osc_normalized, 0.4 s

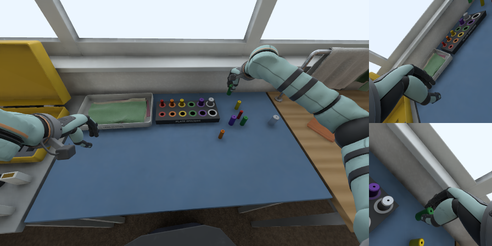R 670 -295 112, 5 0 -100, 100 -4 5, 13, tips 13 26 104, 18 52 105, 3 52 106. L 441 206 148, 0 0 -100, -98 17 0, 20, tips 13 -23 105, 18 -55 105, 3 -56 105. Base. Head -8 38. Camera 209 -12 492, 60 -11 -79, -14 -99 4

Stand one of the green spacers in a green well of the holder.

[-0.020, 0.536, -0.001, 0.000, -0.002, 0.045, 0.99, 0.000, 0.000, 0.000, 0.000, 0.000, 0.000, 0.000, 0.000, 0.000, 0.000, 0.000, 0.000, 0.000, 0.000, 0.000, 0.49, 0.000, 0.000, 0.000, 0.000, 0.000, 0.000, 0.000, 0.000, 0.000, 0.000, 0.000, 0.000, 0.000, 0.000]
